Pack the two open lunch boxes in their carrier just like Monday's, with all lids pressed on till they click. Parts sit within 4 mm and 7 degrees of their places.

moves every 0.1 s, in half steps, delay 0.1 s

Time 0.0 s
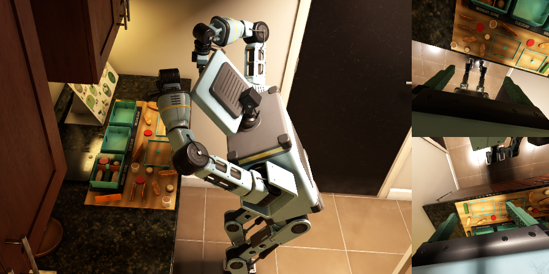C542 R511781657499600499501499400110e573747700 L481783575500600501500499600110e503764511

hold
B504503506
B514510521
B525518539
B531523549
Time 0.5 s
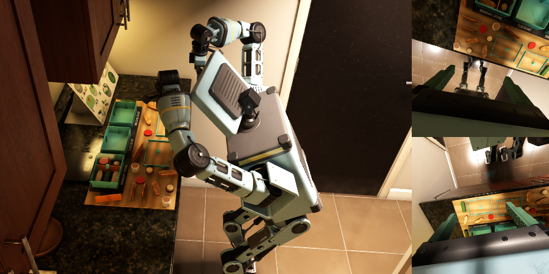C542 R503781650499600499507499400110e561747695 L478783566500600500494500600110e502764503

B531523548
B523517535
B510508516
hold
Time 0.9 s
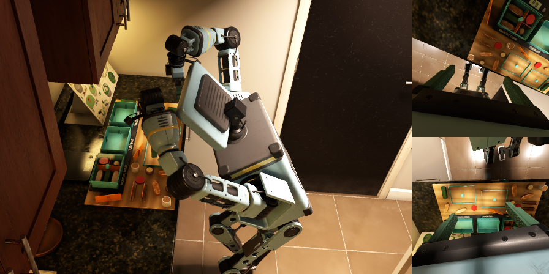C542 R484781630500600500517500401110e539747684 L468784544501600501483499599110e501764486

hold
hold
hold
hold
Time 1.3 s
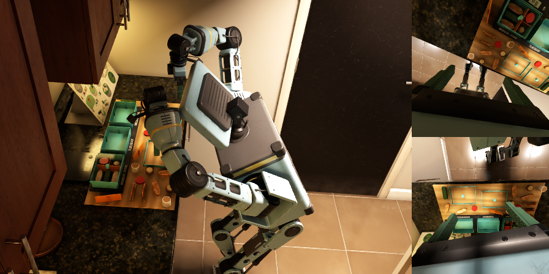C542 R486781632500600499517499401110e540747684 L470783547500600501484499599110e501764487

hold
hold
hold
hold
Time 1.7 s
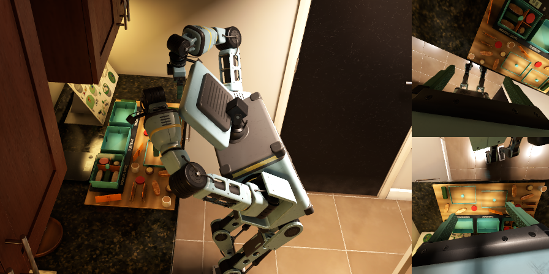C542 R486781632499600499517499401110e540747684 L470783547500600501484499599110e501764487

L506506487500498500500e510494482
L514512472500496500500e519490461
L526520444500492500500e525500432
L537530420500488500500e528514409
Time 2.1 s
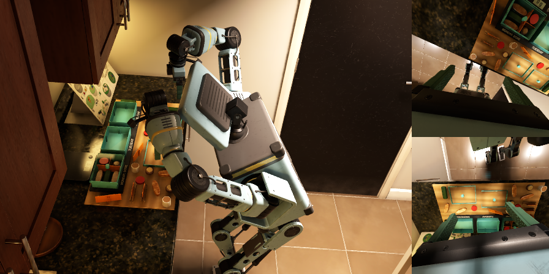C542 R486781632499600499517499401110e540747684 L473786541500600501481499598110e504763479

L547538404500486500500e536526394
L550540398500486500500e545532391
L552542396500486500500e554538393
L552542394500484498500e561540401
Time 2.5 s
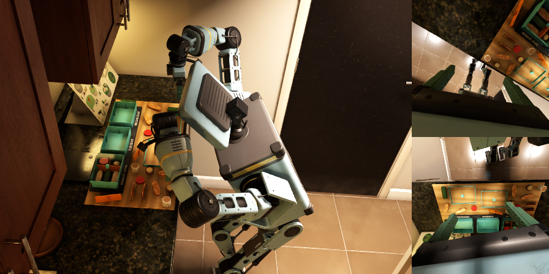C542 R486781632500600499517499401110e540747684 L483795519499600501470499595110e514769456

L552542394500484498500e569544405
L552542394500486498500e577546412
L552542396500486500500
L550540396500484500500
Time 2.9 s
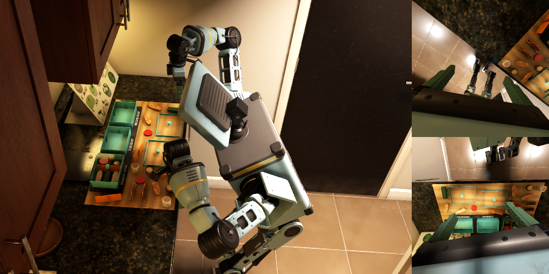C542 R486781632499600499517499401110e540747684 L495804497499600501460499592110e530780436

L549540400498486498500
L544536411498488498500
L531526437500490500500
L519514461500494500500
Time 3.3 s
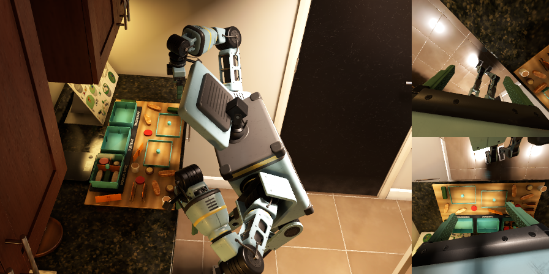C542 R486781632500600499517499401110e540747684 L504812478499600501451499587110e548790426

L508506483
hold
L500500500
hold
E498500
